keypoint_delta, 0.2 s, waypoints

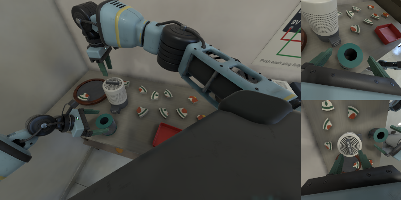R -200 328 443, 1 100 0, -13 0 -99, 45. L -237 486 264, 61 66 43, 57 1 -82, 110. Base. Head -30 51. Camera 1350, 0 78 63, 100 0 0

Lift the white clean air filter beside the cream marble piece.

R501499500498500504497500495 L512526507500499500499499500 B500501500 E500500
